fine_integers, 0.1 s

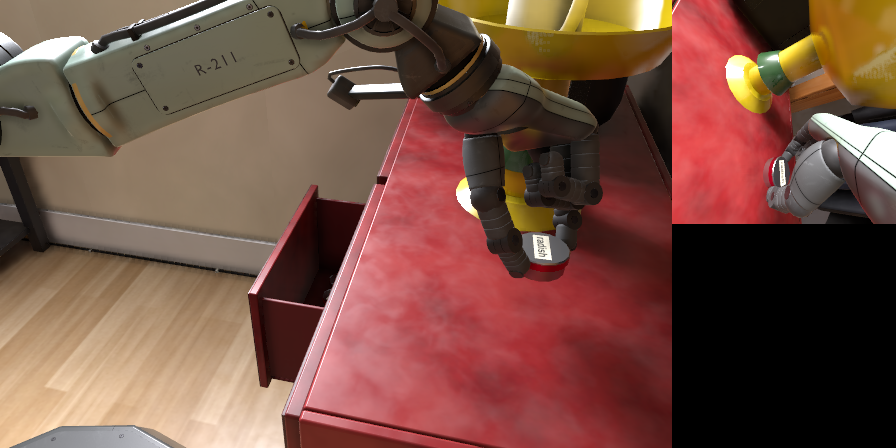R 537 -296 570, 1 -47 -88, 100 7 -2, 28, tips 20 23 148, 19 87 150, 8 53 76, -13 51 67. Camera 176 -556 870, 41 72 -56, 86 -51 -1
53702,-29572,56993,18772,20233,-4855,2773,1978,2347,14844,1931,8725,14975,798,5334,7621,-1334,5079,6750

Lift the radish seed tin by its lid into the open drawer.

52108,-28850,57182,19249,19860,-4968,1216,1969,3408,14661,2036,7693,14804,796,5317,7678,-1332,5083,6741
